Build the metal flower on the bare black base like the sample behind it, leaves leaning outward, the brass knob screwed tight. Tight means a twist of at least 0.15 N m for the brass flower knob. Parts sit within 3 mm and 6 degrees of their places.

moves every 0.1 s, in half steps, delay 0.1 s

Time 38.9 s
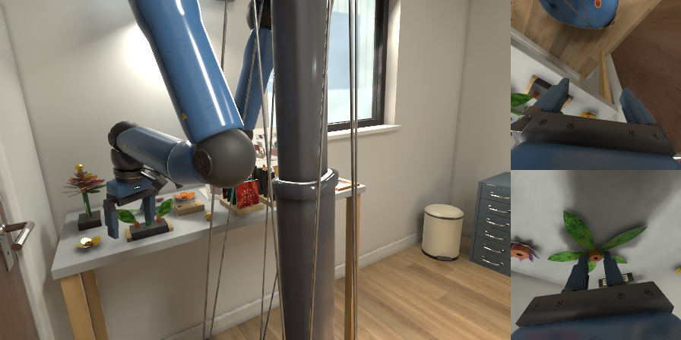C513 R384595511452587486527500404030e484525490 L418573416485598509449500414094e488520360

hold
R500500500500500500470
hold
hold
hold
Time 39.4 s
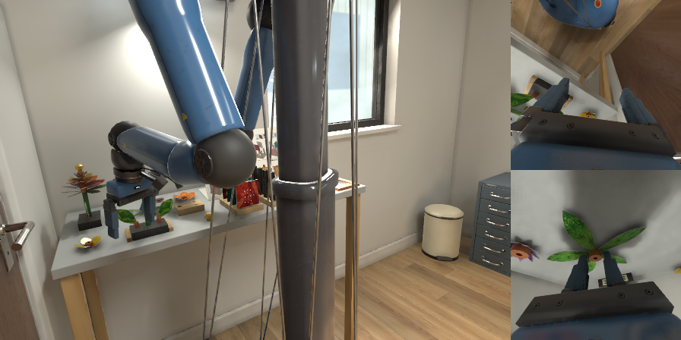C513 R384595511452587487527500404028e485525490 L418573416485598509449500414094e488520360

hold
hold
hold
hold
R506480496
R515460488
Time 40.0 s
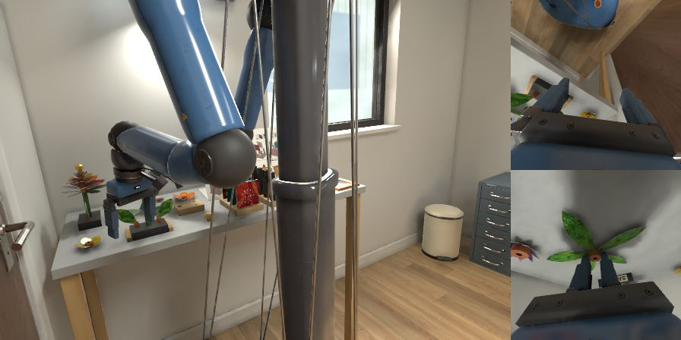C513 R384594511452587487527500404020e484525490 L418573416485598509449500414094e488520360

R528442471499500502500
R542424457
R552410452499502502500
R554404450499502502500
R555402453499502502500
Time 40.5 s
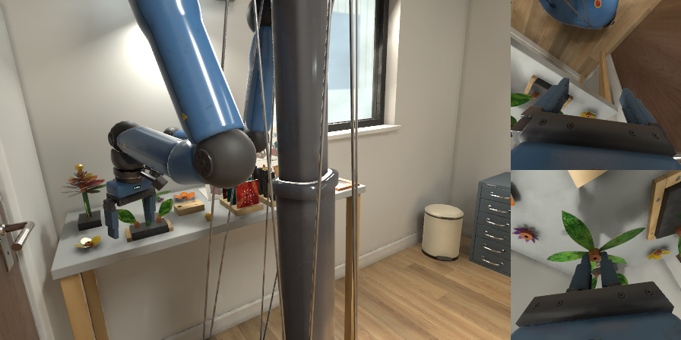C513 R395574501450586487526501403020e498529484 L418573416485598509449500414094e488520360

R554402459498502499500
R549400466497504495500
R544404470497506491500
R528422461498504493500
R510444444499504496500
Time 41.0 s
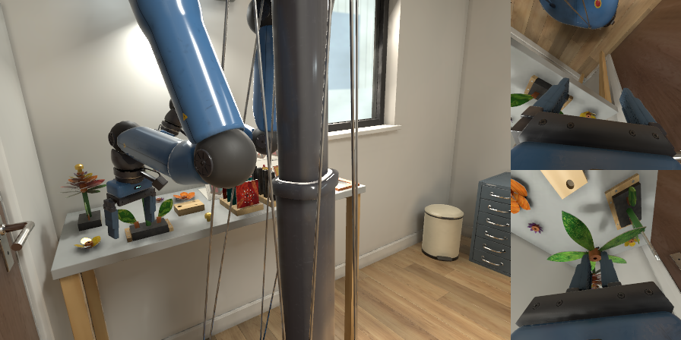C513 R409548491453587488522499402020e507530480 L418573416485598509449500414094e488520360

R495464418499504502500
R488478401499504508500
R488486408499502508500
R491492425499500508500
R494496449500500506500
